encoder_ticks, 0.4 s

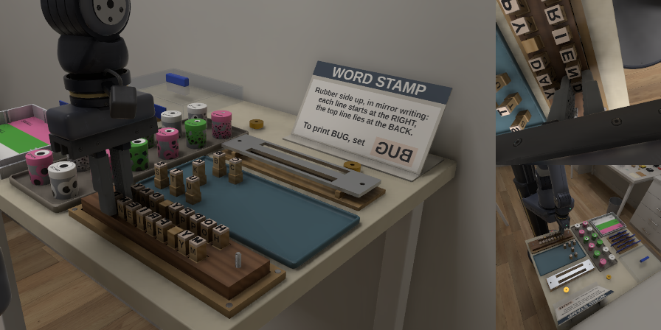R joints 25 28 125 -9 28 -84, 298 -130 37, -3 -7 -100, -92 39 0, 12. Torso joints 500. Base. Camera -165 -457 333, 86 30 -41, 34 -94 1
2335,2363,3470,1945,2363,1088,12,500,0,0,2048

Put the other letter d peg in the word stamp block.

2335,2365,3471,1944,2359,1088,27,500,0,0,2048
